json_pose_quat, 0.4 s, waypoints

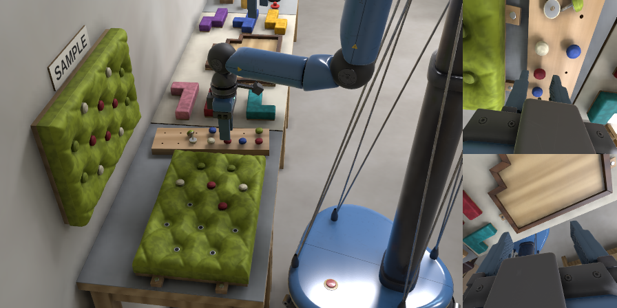R 506 -259 219, 0 0 -100, 0 -100 0, 94. L 416 220 68, 0 1 -100, 26 -97 -1, 36. Base. Camera -65 1231 886, 33 -71 -63, -92 -40 -3
{"right": {"position": [0.506, -0.259, 0.219], "rotation": [0.000, 1.000, 0.000, 0.000], "gripper": 0.094}, "left": {"position": [0.416, 0.220, 0.068], "rotation": [0.003, -0.991, -0.132, 0.002], "gripper": 0.036}, "base": [0.000, 0.000, 0.000]}

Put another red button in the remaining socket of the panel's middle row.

{"left": {"position": [0.413, 0.220, 0.043], "rotation": [-0.001, -0.991, -0.132, 0.001]}}
